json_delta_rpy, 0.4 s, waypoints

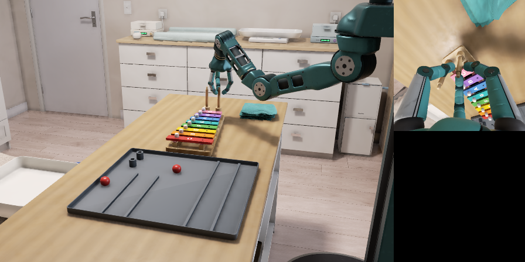R 579 -344 915, 3 -5 -100, -43 90 -6, 21, tips 0 -19 152, 16 9 153, -17 10 153. Base. Camera 186 1297 1366, 27 -89 -35, -96 -29 0

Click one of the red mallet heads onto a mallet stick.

{"arm": {"position": {"x": 0.9, "y": 54.3, "z": 47.9}, "rotation": {"roll": -0.7, "pitch": 0.4, "yaw": 0.1}, "grip": 0.26, "thumb": {"thumb_x": 0.0, "thumb_y": -9.0, "thumb_z": 0.0}, "index": {"index_x": 8.2, "index_y": 4.1, "index_z": 0.0}, "middle": {"middle_x": -7.0, "middle_y": 4.0, "middle_z": 0.0}}}
